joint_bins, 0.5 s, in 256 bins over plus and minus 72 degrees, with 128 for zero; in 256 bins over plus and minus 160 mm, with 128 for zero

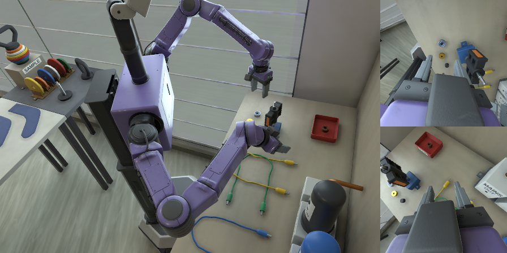R joints 80 72 102 126 -97 -65 53, 543 -199 1026, 64 30 -71, 42 -91 0, 52. L joints 141 11 32 93 -12 -71 94, 520 112 1021, 0 0 -100, 59 -81 0, 55. Torso joints 749. Base. Camera 325 -840 1838, -10 69 -72, 99 0 -14

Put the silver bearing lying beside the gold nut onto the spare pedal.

128 128 128 128 128 128 128 141 111 122 121 128 115 152 122 149 128 128 128 128
